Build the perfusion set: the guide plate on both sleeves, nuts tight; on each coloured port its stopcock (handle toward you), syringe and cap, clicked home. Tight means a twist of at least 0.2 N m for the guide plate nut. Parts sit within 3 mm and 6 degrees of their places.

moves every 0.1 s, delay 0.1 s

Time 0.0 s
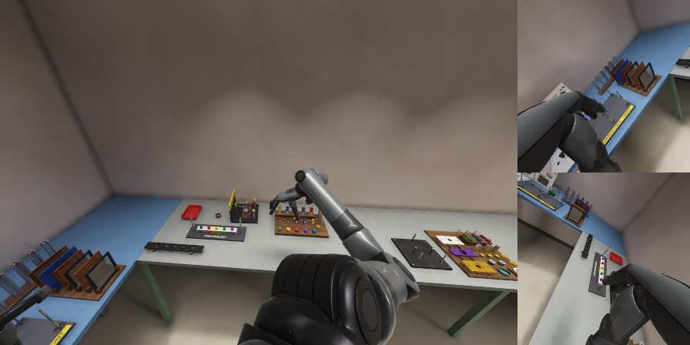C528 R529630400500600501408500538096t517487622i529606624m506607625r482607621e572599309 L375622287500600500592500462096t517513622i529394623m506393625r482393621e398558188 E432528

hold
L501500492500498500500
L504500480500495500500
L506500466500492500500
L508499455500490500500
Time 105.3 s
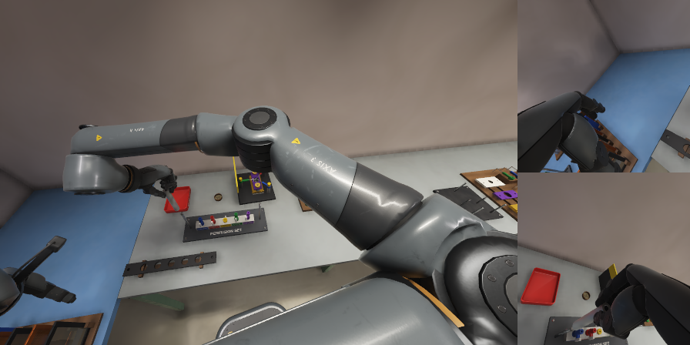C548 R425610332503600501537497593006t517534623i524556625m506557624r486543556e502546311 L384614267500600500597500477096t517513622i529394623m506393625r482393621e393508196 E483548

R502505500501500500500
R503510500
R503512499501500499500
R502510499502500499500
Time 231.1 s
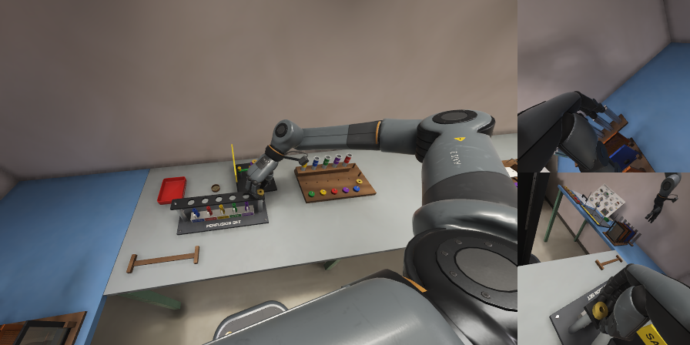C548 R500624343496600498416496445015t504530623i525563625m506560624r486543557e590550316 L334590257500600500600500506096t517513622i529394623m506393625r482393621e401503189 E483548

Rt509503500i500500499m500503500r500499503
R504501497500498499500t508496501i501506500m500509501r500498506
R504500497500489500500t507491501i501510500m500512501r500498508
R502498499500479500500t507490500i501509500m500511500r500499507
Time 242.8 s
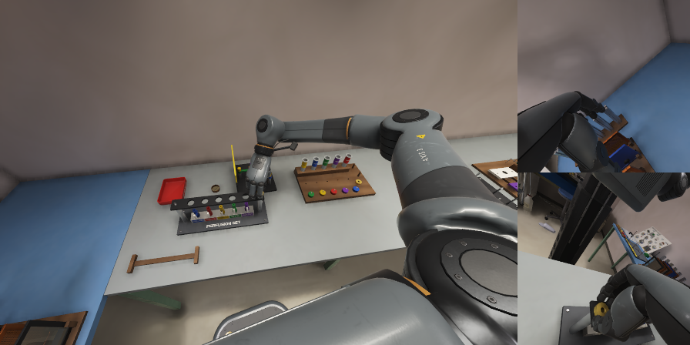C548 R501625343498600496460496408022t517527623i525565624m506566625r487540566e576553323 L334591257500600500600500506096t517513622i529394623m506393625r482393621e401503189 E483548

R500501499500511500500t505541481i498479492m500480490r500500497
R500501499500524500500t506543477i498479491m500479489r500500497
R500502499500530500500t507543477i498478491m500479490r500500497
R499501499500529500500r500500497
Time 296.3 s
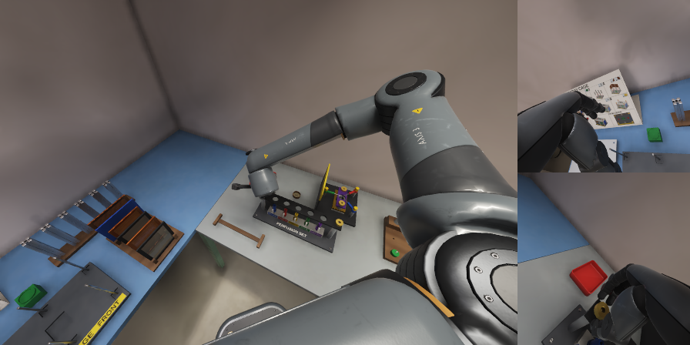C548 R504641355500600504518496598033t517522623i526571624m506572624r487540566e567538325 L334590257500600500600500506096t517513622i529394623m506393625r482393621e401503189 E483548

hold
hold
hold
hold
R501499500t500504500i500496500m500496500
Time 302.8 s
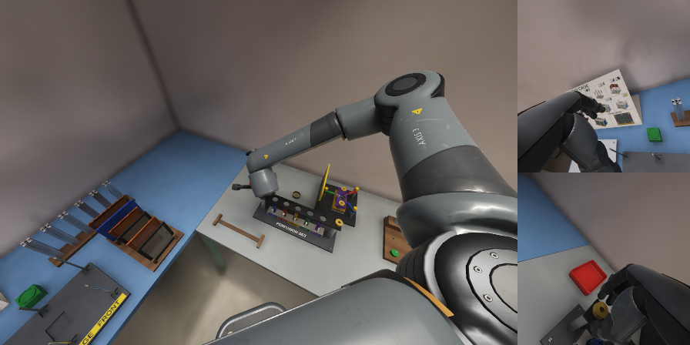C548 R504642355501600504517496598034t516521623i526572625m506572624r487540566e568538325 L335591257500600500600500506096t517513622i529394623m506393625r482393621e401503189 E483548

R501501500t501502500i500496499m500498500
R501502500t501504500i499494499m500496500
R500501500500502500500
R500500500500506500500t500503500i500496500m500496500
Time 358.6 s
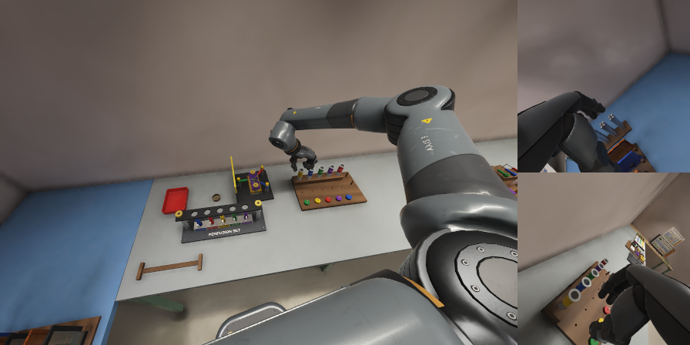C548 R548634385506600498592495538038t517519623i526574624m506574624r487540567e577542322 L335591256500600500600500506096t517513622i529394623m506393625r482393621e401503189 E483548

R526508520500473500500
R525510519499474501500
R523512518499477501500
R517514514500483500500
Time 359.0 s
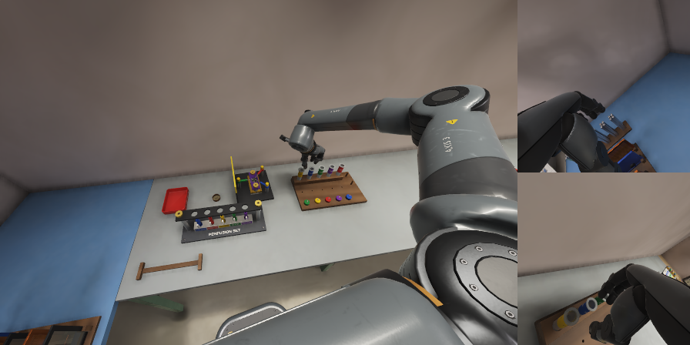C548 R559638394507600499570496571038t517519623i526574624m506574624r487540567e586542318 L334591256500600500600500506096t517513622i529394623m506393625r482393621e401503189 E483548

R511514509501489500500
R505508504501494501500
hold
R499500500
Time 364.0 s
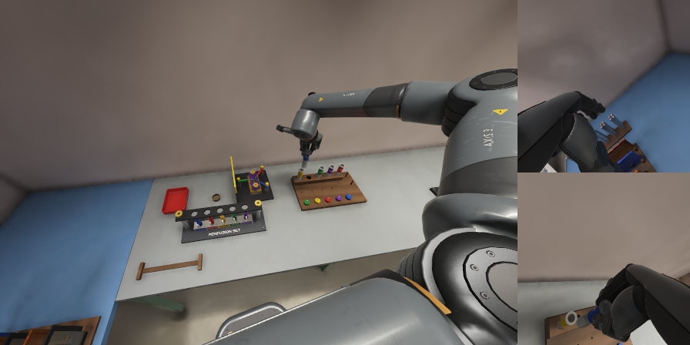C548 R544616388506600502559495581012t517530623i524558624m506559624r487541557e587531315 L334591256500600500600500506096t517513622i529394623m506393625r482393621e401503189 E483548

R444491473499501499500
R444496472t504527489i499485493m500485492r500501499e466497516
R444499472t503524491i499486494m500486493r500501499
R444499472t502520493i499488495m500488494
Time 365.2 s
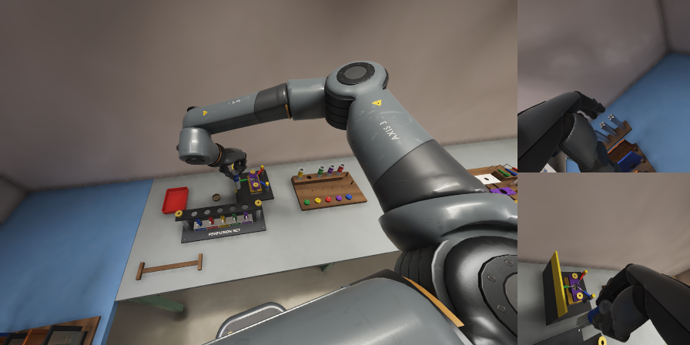C548 R474613353507600500559495581012t517530623i524558624m506559624r486543556e539535326 L335590256500600500600500506096t517513622i529394623m506393625r482393621e401503189 E483548

R445503472
R446505474501500501500
R453508477
R462509480
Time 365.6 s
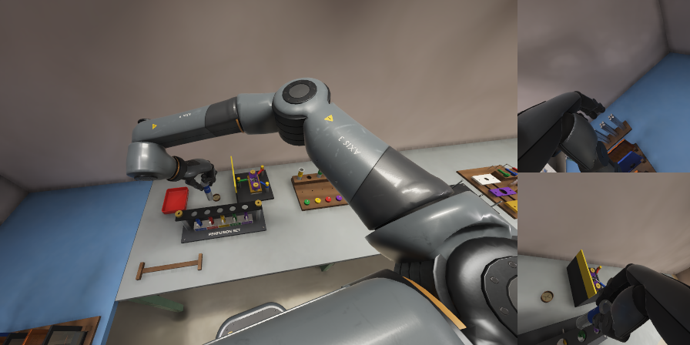C548 R451614341507600500559495580012t517530623i524558624m506559624r486543556e516540320 L335590256500600500600500506096t517513622i529394623m506393625r482393621e401503189 E483548

R474511487
R484511492
R493507497
Rt503524491i499487495m500487493
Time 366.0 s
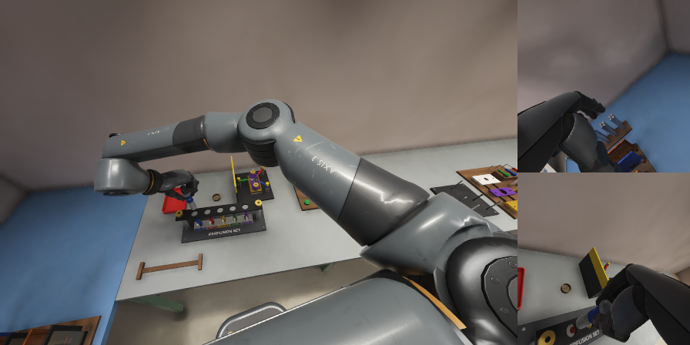C548 R438619334507600501559495580012t517530623i524558624m506559624r486543556e504546312 L335590256500600500600500506096t517513622i529394623m506393625r482393621e401503189 E483548

Rt502520493i499489495m500488494
R501500500
R500501499i499489496
R500505497
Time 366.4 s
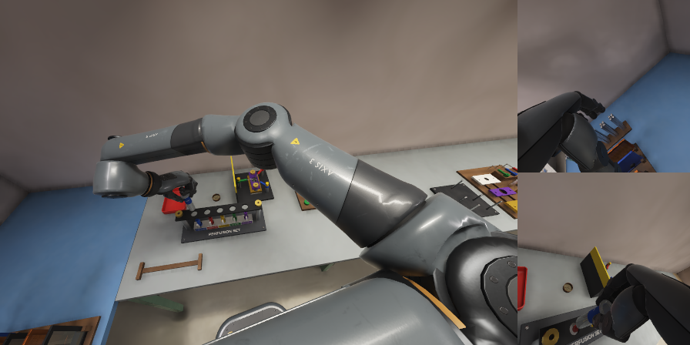C548 R437619334507600501559495580012t517530623i525558624m506559624r486543556e504546312 L335590256500600500600500506096t517513622i529394623m506393625r482393621e401503189 E483548

R500510496
R500512497
R500512499
R500511500
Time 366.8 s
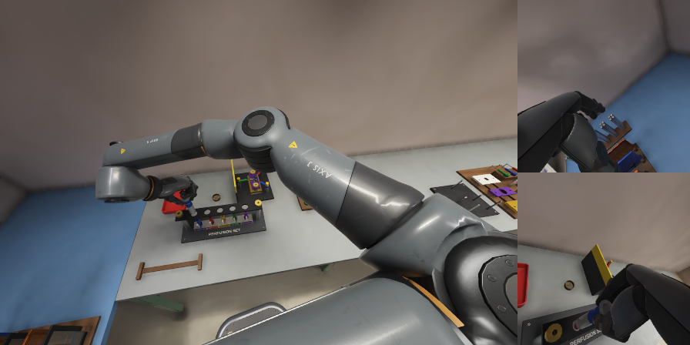C548 R437623333507600501559495580012t517530623i525558624m506559624r486543556e503548312 L335590256500600500600500506096t517513622i529394623m506393625r482393621e401503189 E483548

R500509500
R501505500
hold
hold
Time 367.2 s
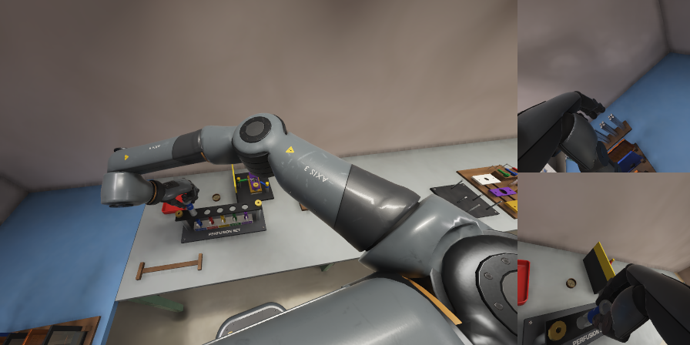C548 R437627333507600501559495580012t517530623i525558624m506559624r486543556e502550311 L335590256500600500600500506096t517513622i529394623m506393625r482393621e401503189 E483548

R500500500
R500501500
R500505499
R500510499
R500512499
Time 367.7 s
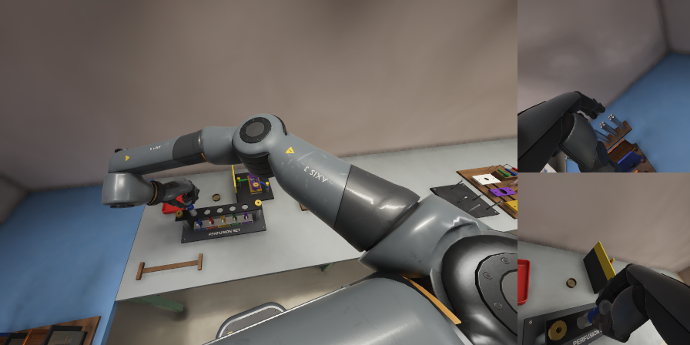C548 R437628333507600501559496580012t517530623i525558624m506559624r486543556e502550311 L335590256500600500600500506096t517513622i529394623m506393625r482393621e401503189 E483548

R500512499
R500512499
R500510500e501511499
R500508500e500511499
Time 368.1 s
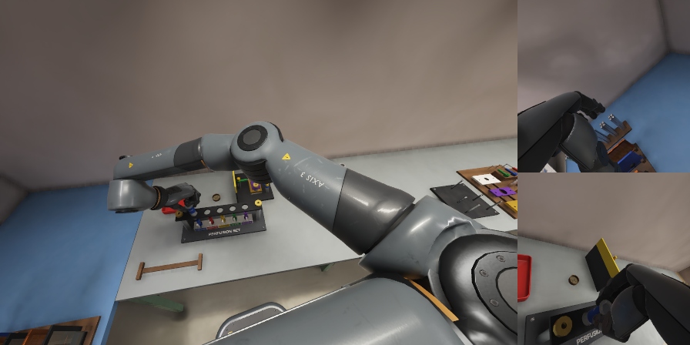C548 R437634333507600501559495580012t517530623i525558624m506559624r486543556e501555310 L335590256500600500600500506096t517513622i529394623m506393625r482393621e401503189 E483548

R500507499e501508499
R500505499e502506500
Rt503524492i499487495m500486494e501503500
Rt503527490i499485494m500485493
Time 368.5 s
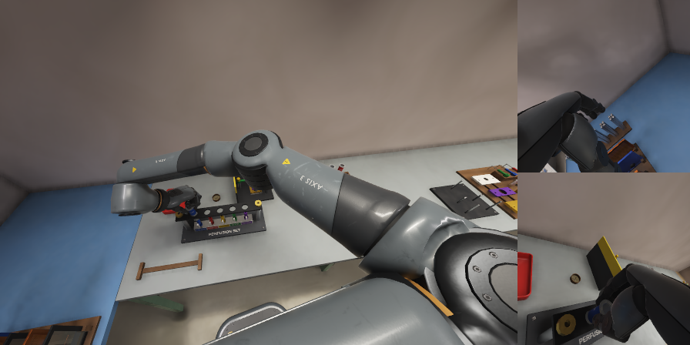C548 R437636333507600501559495580012t517530623i525558624m506559624r486543556e501557310 L334591256500600500600500506096t517513622i529394623m506393625r482393621e401503189 E483548

Rt504530487i499483493m500484491
R500502500i499484493
R500498500
R500494500
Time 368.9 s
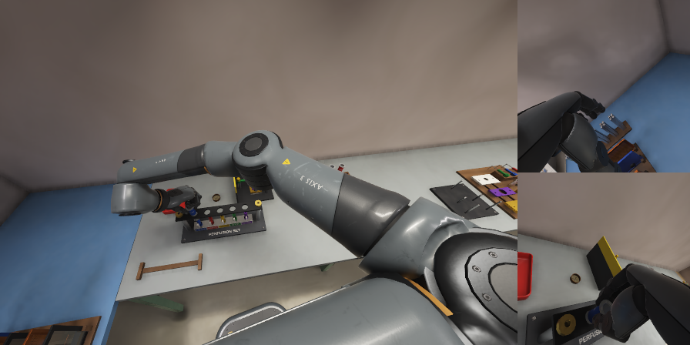C548 R437635333507600501559495580011t517530622i524558624m506559623r486543556e502557310 L335591256500600500600500506096t517513622i529394623m506393625r482393621e401503189 E483548

R501496500499500500500t503527489i499485494m500485492
R501500500498500500500t502520494i499489496m500488495
R501504500498500501500
R501506500t502520493m500488494
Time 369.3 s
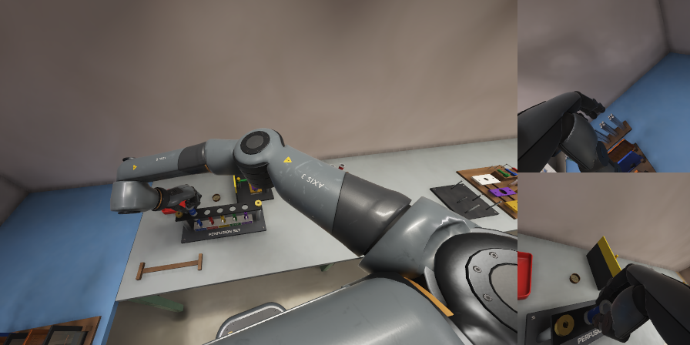C548 R437635333506600499559497581012t517529623i524558624m506559624r486543556e502557310 L335591256500600500600500506096t517513622i529394623m506393625r482393621e401503189 E483548

Rt502521493
Rt502524491i499487495m500487493
Rt503528489i499486494m500485492
Rt503531487i499484493m500484491
R500503500
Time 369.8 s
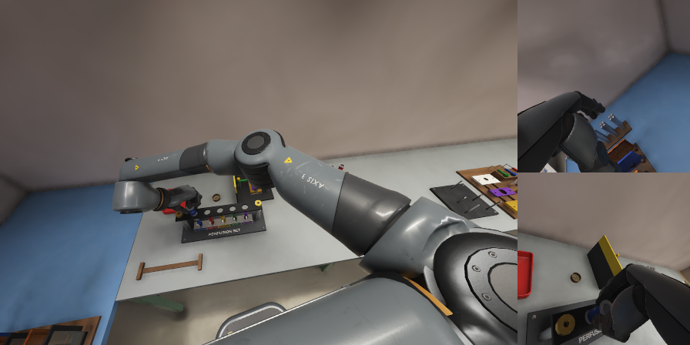C548 R437636333506600499559497580012t517530623i524557624m506559623r486543556e502557311 L335591256500600500600500506096t517513622i529394623m506393625r482393621e401503189 E483548

R500506500
R500509500
R501511499
R501513499
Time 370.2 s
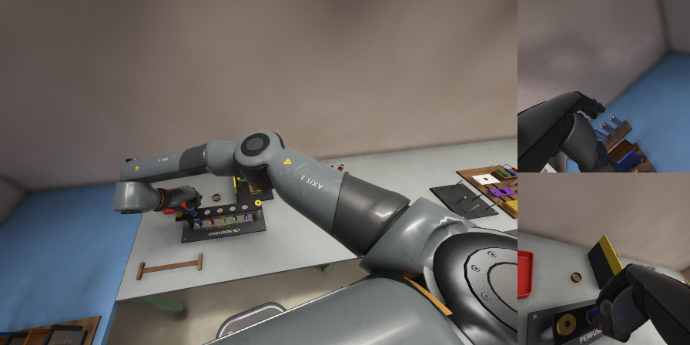C548 R437637333506600499559497580011t516530623i524557624m506559623r486543556e502558311 L334591257500600501600500506096t517513622i529394623m506393625r482393621e401503190 E483548

R501515500
R500514500t504531487m500485494e499511497
R500514499e501512498
Re500509498
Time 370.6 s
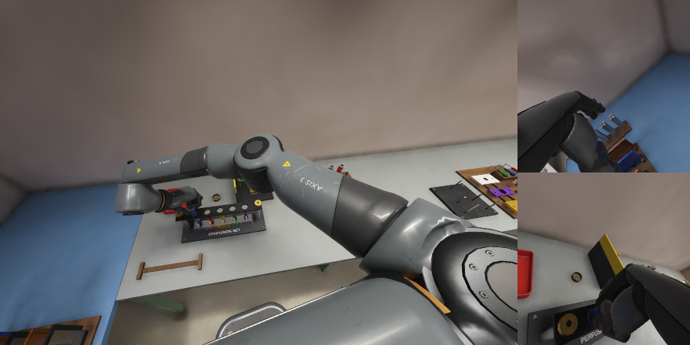C548 R437638334506600499560497580011t516530622i524557624m506559623r486543556e501559311 L334591257499600501600500506096t517513622i529394623m506393625r482393621e400503190 E483548

R501509500499499499500
R501503501
R501499501
R500495501
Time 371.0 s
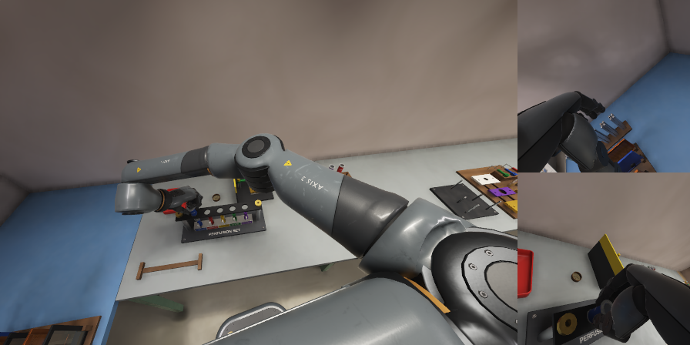C548 R438637333507600499559497581011t516530622i524557624m506560624r486543556e502559310 L335591256500600500600500506096t517513622i529394623m506393625r482393621e401503189 E483548

R500495501
Rt504528489i499486494m500486492
Rt504531487i499485493m500484491
hold
Rt503524491i499488495m500488494
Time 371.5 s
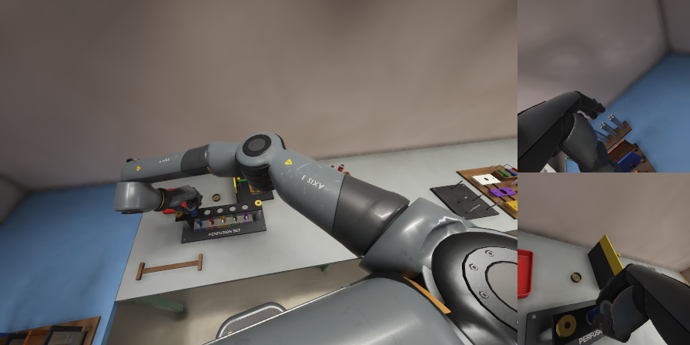C548 R438637333507600499559497581012t516530623i524558624m506560624r486543556e503559310 L335591256500600500600500506096t517513622i529394623m506393625r482393621e401503189 E483548

Rt501508498i500496499m500496498
Rt500499500i500501500m500501500
Rt500499500i500501500m500501500
Rt500499500i500501500m500501500
Rt500499500i500502500m500502500
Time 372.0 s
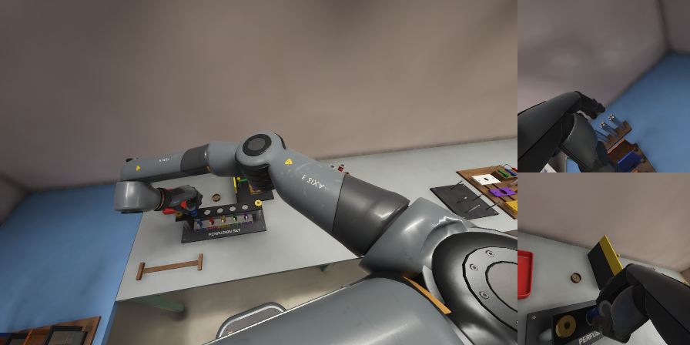C548 R438636333507600499559497581017t516527623i525560624m506562625r486543556e503558310 L335591256500600500600500506096t517513622i529394623m506393625r482393621e401503189 E483548

Rt500496500i501507500m500507500r500499502
Rt500489500i501514500m500512499r500499505
R501498500t500489500i501514500m500512499r500498507
R505490501t500494500m500508500r500498506
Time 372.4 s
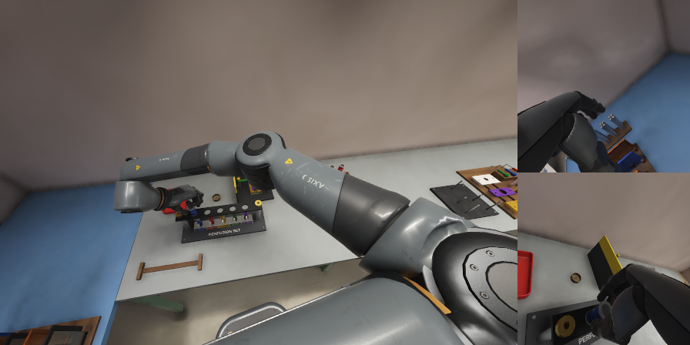C548 R438636333507600499559497581038t516518623i526573624m506573624r487541561e503558311 L335591256500600500600500506096t517513622i529394623m506393625r482393621e401503189 E483548

R511483504r500499505
R525482511
R540486517r500500502
R552490522
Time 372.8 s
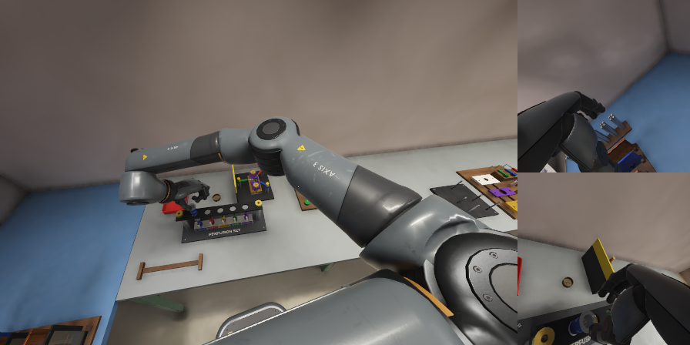C548 R448629338506600499559497581043t516517623i526576624m506577625r487540566e514552319 L335591256500600500600500506096t517513622i529394623m506393625r482393621e401503189 E483548

R557494524r500500501
R559497525
R560499524
R560501524e553493509
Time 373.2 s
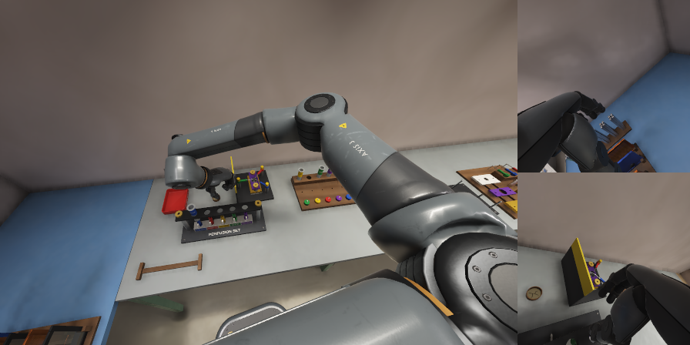C548 R469627347506600499559497581043t516517623i526576624m506577625r487540566e531547326 L334591256500600500600500506096t517513622i529394623m506393625r482393621e401503189 E483548

R559502524
R559504525
R559504525
R559505524
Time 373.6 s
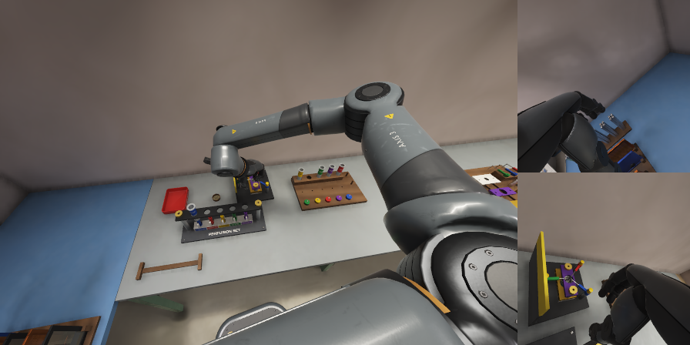C548 R498628359506600499559497581043t516517623i526576624m506577625r487540567e560542327 L334590256500600500600500506096t517513622i529394623m506393625r482393621e401503189 E483548

R559505524
R559505525500501500500
R559505525
R558505524
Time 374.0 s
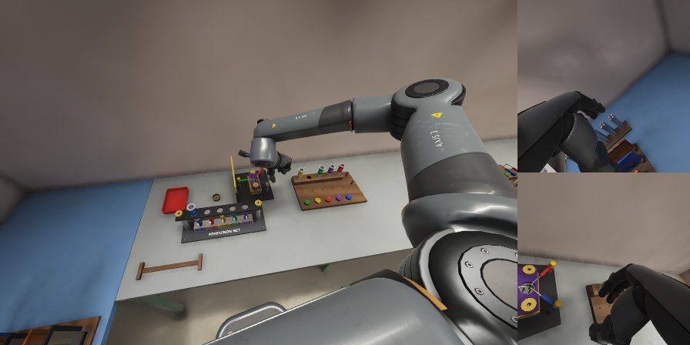C548 R524630370506600499559497581043t516517623i526576624m506577625r487540567e578539322 L334590256500600500600500506096t517513622i529394623m506393625r482393621e401503189 E483548

R559506524
R559505525
R558504525501500500500
R558503525
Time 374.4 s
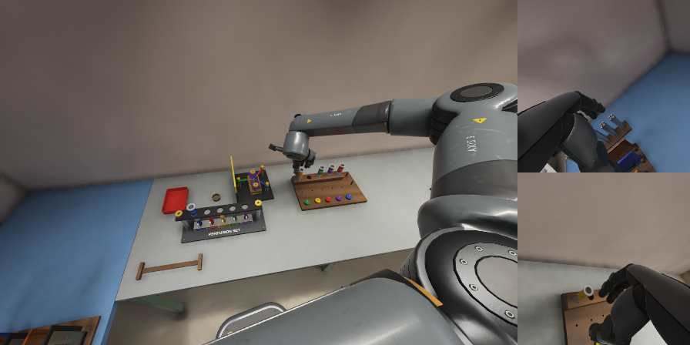C548 R549632381506600500559496581043t516517623i526576624m506577625r487540567e591538314 L334590256500600500600500506096t517513622i529394623m506393625r482393621e401503189 E483548

R559502524
R559502524
R558503525e510500491
R557505525
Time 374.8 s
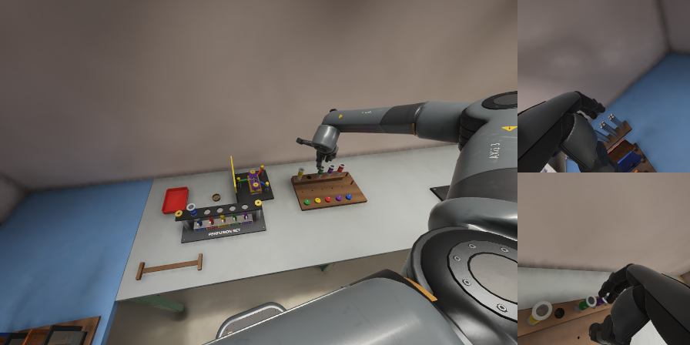C548 R575633392507600500559496581043t516517623i526576624m506577625r487540567e598539309 L334590256500600500600500506096t517513622i529394623m506393625r482393621e401503189 E483548

R555507524
R549511520501500500500
R539513517
R526515511
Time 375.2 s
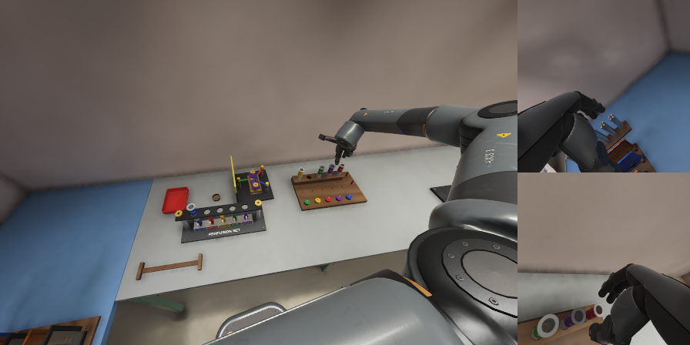C548 R596638401507600500559496581043t516517623i526576624m506577625r487540567e599543309 L334590256500600500600500506096t517513622i529394623m506393625r482393621e401503189 E483548

R515514506
R506509503
hold
hold
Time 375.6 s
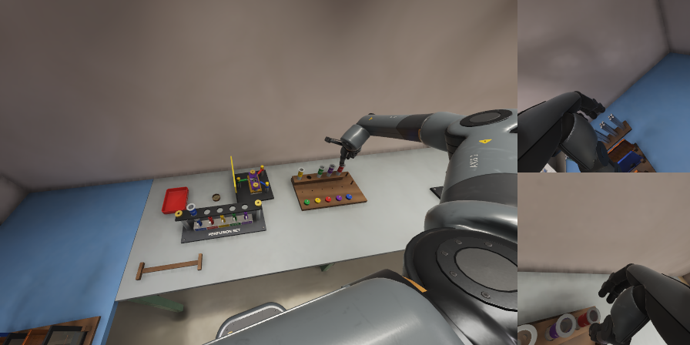C548 R600642403507600500559496581043t516517623i526576624m506577625r487540567e598546310 L334590256500600500600500506096t517513622i529394623m506393625r482393621e401503189 E483548

hold
hold
R501505499
R502508499
R502507499
